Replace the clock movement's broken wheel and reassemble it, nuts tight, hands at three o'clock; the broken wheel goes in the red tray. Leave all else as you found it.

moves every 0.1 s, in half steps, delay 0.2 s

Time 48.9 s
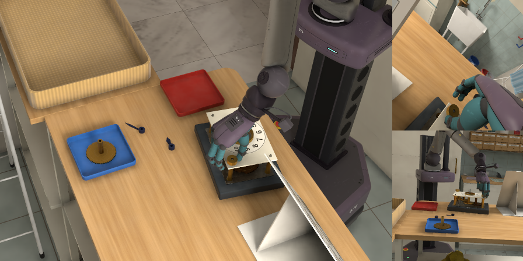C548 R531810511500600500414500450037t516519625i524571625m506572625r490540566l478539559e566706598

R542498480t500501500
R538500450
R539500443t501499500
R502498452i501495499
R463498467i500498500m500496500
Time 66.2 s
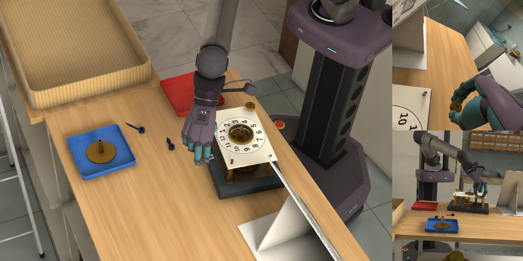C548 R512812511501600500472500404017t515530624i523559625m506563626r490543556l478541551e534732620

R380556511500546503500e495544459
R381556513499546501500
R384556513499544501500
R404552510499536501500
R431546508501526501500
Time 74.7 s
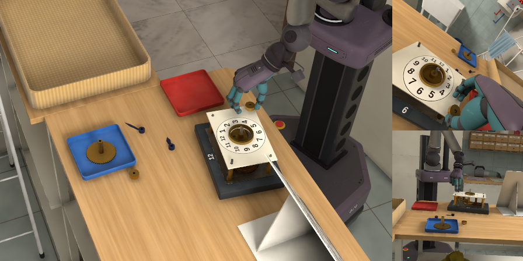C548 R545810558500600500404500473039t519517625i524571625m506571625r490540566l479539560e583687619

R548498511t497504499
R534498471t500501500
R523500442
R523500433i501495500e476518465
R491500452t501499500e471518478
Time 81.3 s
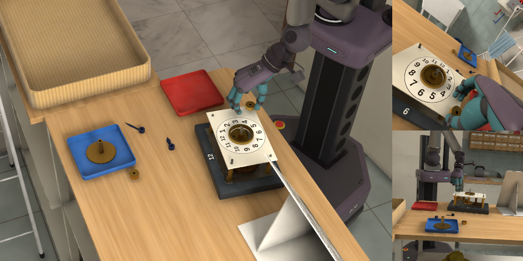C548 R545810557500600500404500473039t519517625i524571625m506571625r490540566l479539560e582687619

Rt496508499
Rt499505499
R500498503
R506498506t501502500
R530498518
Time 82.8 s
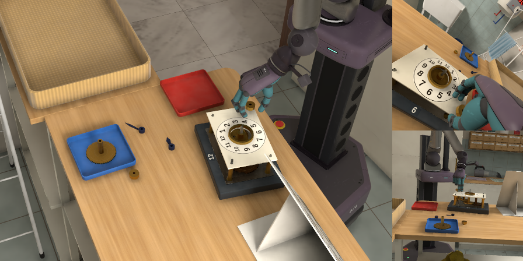C548 R547810552500600500404500474033t514522624i524570625m506571625r490540566l479539560e582689616

R484498551
R508498552
R539498543t496506500
R550500509
R535500470t500501500
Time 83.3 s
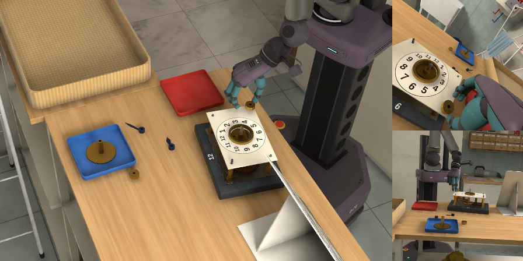C548 R549810562500600500404500474034t514522624i524571625m506571625r490540566l479539560e585686622

R522500443
R522500435i501496500
R491498452i500494499
R456498477i500498500
R449498512m500497499
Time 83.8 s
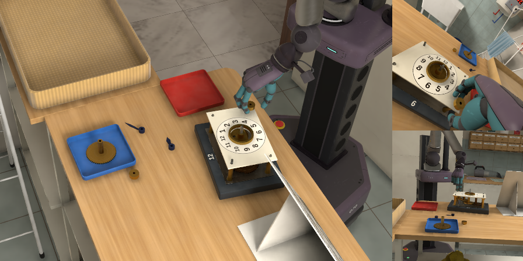C548 R552810553500600500404500474035t514523624i524571625m506574626r490540566l479539560e583688616

R469500534i500501500
R484498545
R484498551
R508498552
R540498545t495506499m500501500
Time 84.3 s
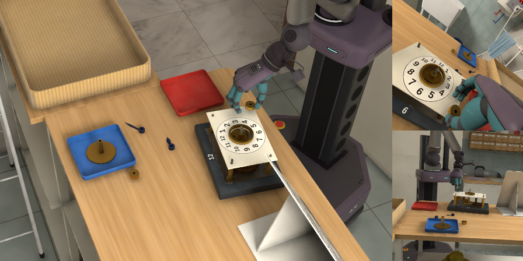C548 R545810559500600500404500474038t517518625i524571625m506571625r490540566l479539560e583687619

R548498508e513496504
R535500470t500501500
R523500442t501500500
R522500435
R489500453i500494499m500499500
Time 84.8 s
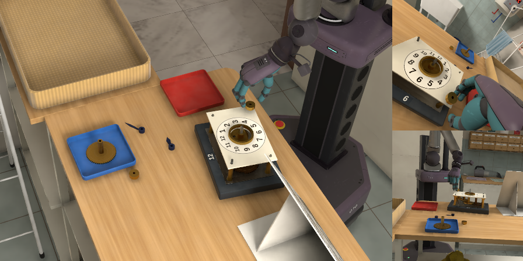C548 R551810558499600500403499474036t514523624i524576626m506572625r490540566l479539560e584686619

R454500478i500498500
R449498512m500496500
R469498534i500501500m500499500
R484498545
R485498550t497501500
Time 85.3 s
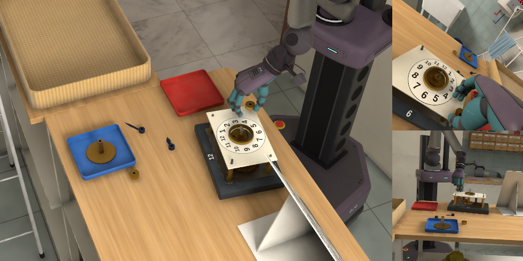C548 R546810554500600500404500473035t518521624i524571625m506571625r490540566l479539560e581688618

R508498552t494503500
R540498545t497506499
R551500508t499503500
R535500470t501501500
R523500442t501499500
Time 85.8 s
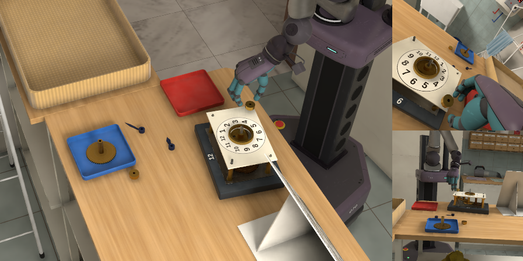C548 R550809562499600500404499473034t514523624i524572625m506571625r490540566l479539560e586685622

R520500436t501499500i500495500
R490500456i500494500e471518478
R453500479i500498500m500495499
R446498512i500500499
R474498533i500501500
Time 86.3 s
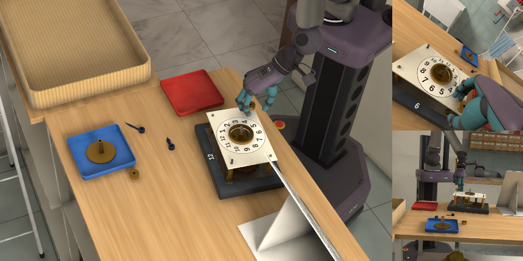C548 R550810552499600500404500474034t515522624i524570625m506571625r490540566l479539560e582688616

R505498535
R519498527
R514500514t498503500
hold
hold
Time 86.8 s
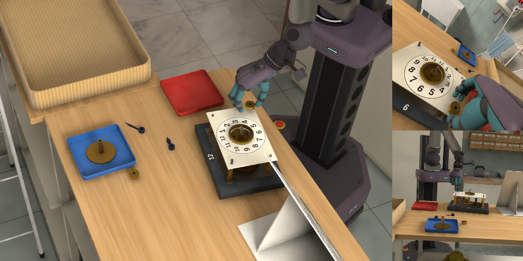C548 R548809557500600500404500474034t515522624i524571625m506571625r490540566l479539560e583687619

R501498501
hold
Rt500506500i500495500m500495500
hold
Rt500506500i500495500m500495500
Rt500501500i500495500m500495500
Ri500495500m500495500
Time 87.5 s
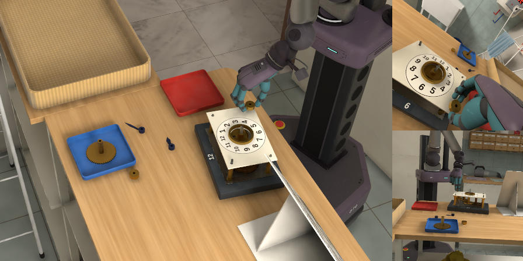C548 R549810557500600500404500474024t515527625i524566625m506566625r490540566l479539560e583687619

Rt500500499i500494500m500495500
Ri500494500m500501500
Rt501507499i499498499m500498499
Rt501515497i499496498m500495498r500500498l500501498
Rt502518495i499494497m500493497r500500497l501500497
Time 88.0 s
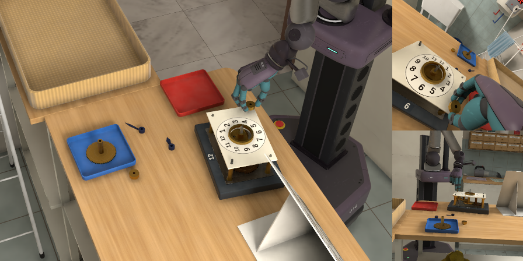C548 R548809557500600500404500474021t515526624i524561626m506563625r490540566l479539560e583687619

R500498503500494500500t501516496r500500497l501500497
R500498503500462500500i498492498m499492497r500500497l501500497
R499498501500424500500t501514496r500500497
R500498503499398501500r500500497l500500498
R500498503500388500500t502517495m500492497r500500497l500500498
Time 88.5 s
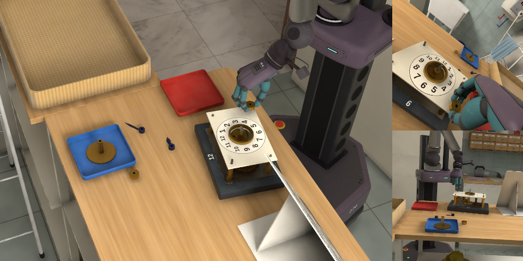C548 R548810556500600500414500448018t515528624i523561626m506562625r490540561l479539555e584686622

R501500504500388500500t502520494i499492497m500492497l500500498
R500498506501392499500t502522493i499491497m500491496r500501497l500501498
R499496507499422499500l500501498
R499492504
R500482503r500501499l500501499
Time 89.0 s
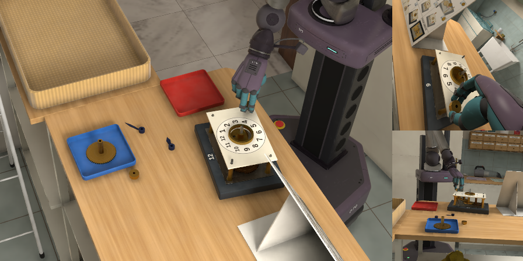C548 R549810557500600500469500405018t515529624i524561626m506562625r490541557l479540552e574688634

R500470503
R500462508500504500500t502518495i498492497m499491496r500502499l500501499
R499462513500510500500t501514496i498493497m499492497
R499474521500522500500
R498490528500534500500i499493498
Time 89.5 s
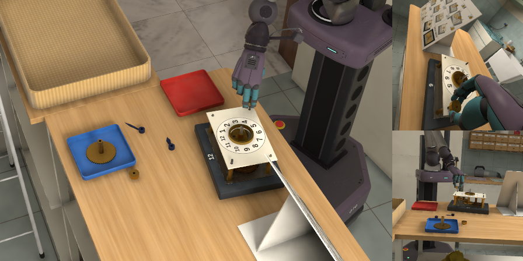C548 R549804558500600500472500404018t515529624i524561625m506562625r490542556l478542551e580685636

R499502533500544500500m500493497r499501500
R498510534500546500500
R499512533500546500500t501516496m500492497
R499516533500546500500
R500516531501548501500
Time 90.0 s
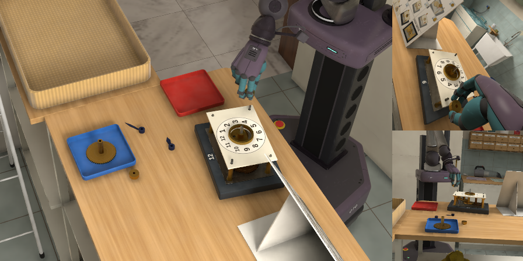C548 R548804564500600500442500419018t515528624i524561625m506562625r490543556l478542551e589683634

R499518530501548501500t501515496
R499520527501546501500
R499524527500546500500
R499524527500546500500
R499524527500546500500
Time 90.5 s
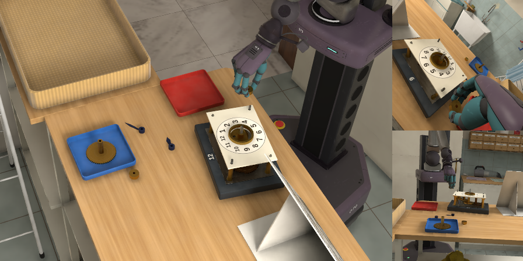C548 R548808570500600500419500441018t514529624i524561625m506563625r490543556l478542551e593682629

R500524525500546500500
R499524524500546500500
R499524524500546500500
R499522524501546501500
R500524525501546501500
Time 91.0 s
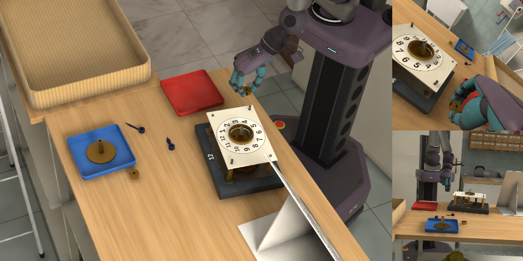C548 R547814575500600500404500473018t514529624i524561625m506563625r490543556l478542551e588684624

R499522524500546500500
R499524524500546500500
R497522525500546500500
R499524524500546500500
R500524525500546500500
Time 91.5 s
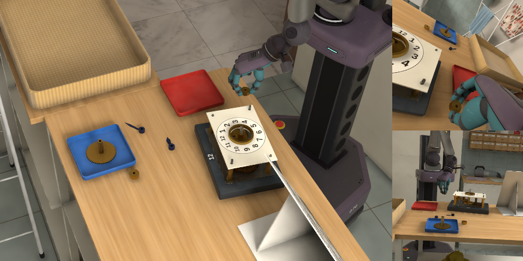C548 R547819580500600500400500508018t514529624i524561625m506563625r490543556l478542551e583688617

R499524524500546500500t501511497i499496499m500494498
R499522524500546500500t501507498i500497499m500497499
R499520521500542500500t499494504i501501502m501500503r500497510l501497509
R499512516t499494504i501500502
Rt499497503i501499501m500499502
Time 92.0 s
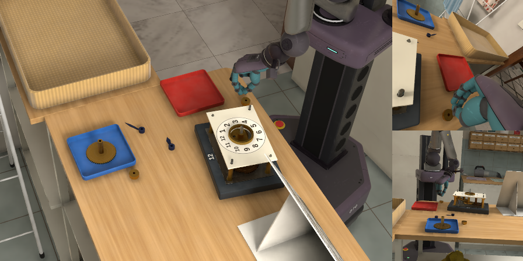C548 R547825585499600500410500544000t515541623i523555625m506554624r490541562l479539556e578692610

Rt500503500i500495500m500496500
Ri500498500m500499500
R500492494500496500500t500498500i500503500m500504500
R498478482500490500500t500485501i501516501m500516501
R498462467500482500500t500473501i501522501m500526501
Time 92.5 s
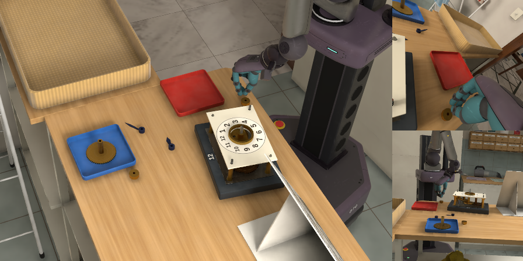C548 R547825585500600500411500546000t515540624i524553625m507554625r490540566l479539560e578692610

R495448456500476500500t500474500i500524500m500525500
R495440448500472500500i499517499
R495436445500470500500
R495440442500470500500
R495444439500470500500
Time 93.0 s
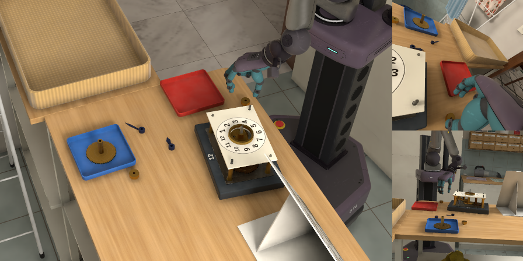C548 R546813574500600500404499528057t515511625i524583626m507583626r490540566l479539560e584688616

R492452434499470499500
R492460428499470499500
R493470424500470500500
R493478421499470501500
R492482419499470501500
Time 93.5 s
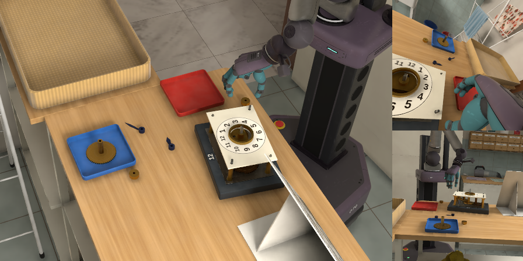C548 R544804560500600500400500507058t515510625i524583625m507583626r490540566l479539560e586686618

R492482419499470501500e474514483
R492482419500470500500
R492482419499470499500
R493494427499472499500
R495510436497478500500
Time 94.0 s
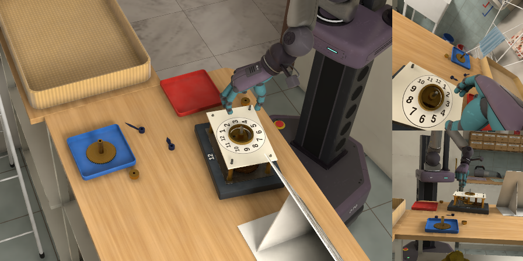C548 R542800542500600501401500484058t515510625i524583625m507583626r490540566l479539560e581690614

R495526456499486501500
R497532477
R500532494
R501528501
R500526506
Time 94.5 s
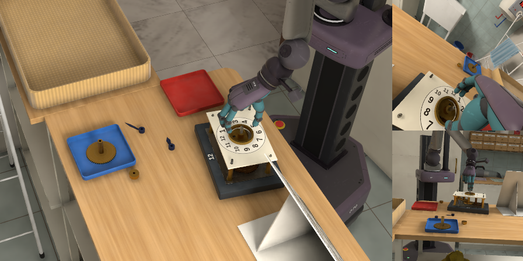C548 R541806532500600500403500474058t515510625i524583625m507584626r490540566l479539560e577694607

R499524504
R500520503500498500500
hold
hold
hold
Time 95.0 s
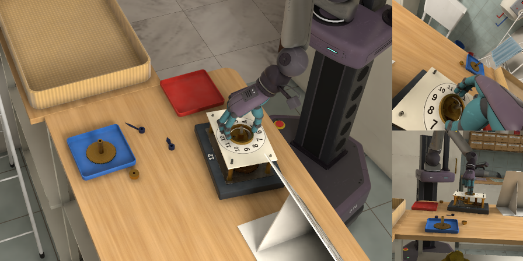C548 R541810532500600500404500473058t514510625i524583625m507584626r490540566l479539560e575696605

Rt501507500i500495500m500495500
hold
Ri500495500m500499500
Ri500501500
hold
hold
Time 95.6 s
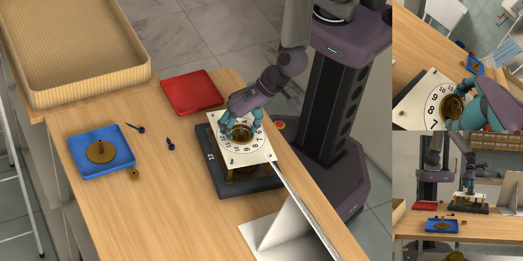C548 R541810532500600500404500473053t515513625i524581625m507582626r490540566l479539560e575696605

Rt501507499i500495499m500496499
Rr500500498l500501498
Rt501507499m500495499
Rt501508499i499497500r500500497l501501498
Rt501510499i499497500m500495499l501500498
Rt501511499i499497500r500501498
Rt501512499i500496500m500494499r500501498l500500498
Rt501513499
Rt501515498i500495500m500493499l500501499
hold
Rt501517498i499494500m500492499r500500499l500501499
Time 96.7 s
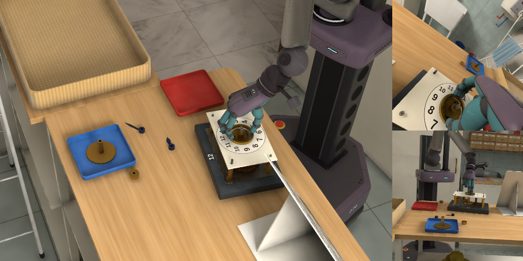C548 R541810532499600500404499473049t515514624i524576625m507580625r490541561l478541555e575696605

Rt502518497i499494499m499491498r500500498
Rt502519497i499493499
Rt502521497m500490498l501500499
hold
Rt502523496i499491499m500489498r500501499
Rt502524495m500489497l500500499
Rt502525495i499490498m500488497r500501499
Rt502526494r500500499
Rt503528494i499489498m500487497r500500499
hold
Rt503530493i499488498m500486496r500501499l500501499
hold
R500500503t503532492i499487498m500485496r500501499
R500498503
R500496503
R500492503
R500488503
R500486503
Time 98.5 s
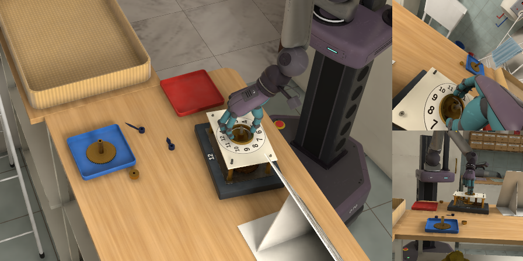C548 R541810532499600500404500473049t515515625i524576625m507580625r490543557l478542552e576696605

R499488504
R500492503
hold
R500494503
hold
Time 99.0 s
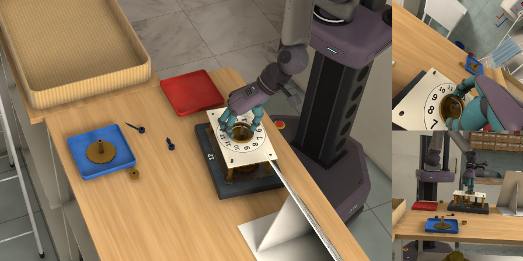C548 R541808532500600500404500473048t515515625i524576625m507581626r490543557l478542552e576695606

R500492503
R500484503
R500472503
R500464503
R500460503
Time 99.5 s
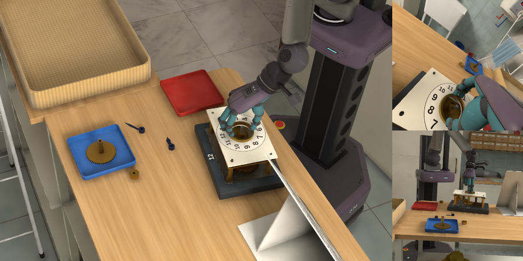C548 R541806532500600500404500473048t515515625i524576625m507581626r490543557l478542552e577694607

R500460503
R499460501
R499460501e503492520
R496462496500498500500
R480474478500490500500
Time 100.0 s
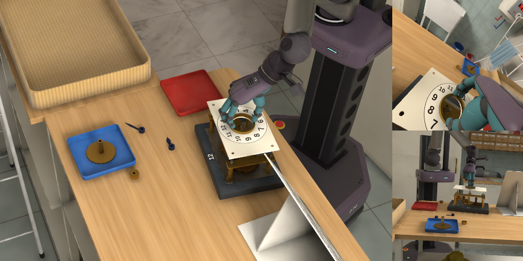C548 R541798532500600500404500473048t515515625i524576625m507581626r490543557l478542552e579691611

R461488457500482500500
R444504437499472499500
R434512427499468499500
R433516426497466500500
R433516423499464501500e429560470
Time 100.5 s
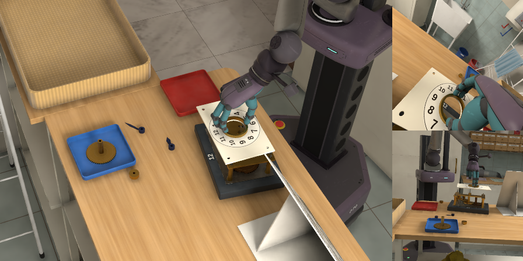C548 R531797520501600500410501457048t515515625i524576625m507581626r490543557l478542552e572696609

R433518423499464501500e428566471
R433520423499464501500e426576473
R435528426497466500500
R438538429497466500500
R441550434497466500500
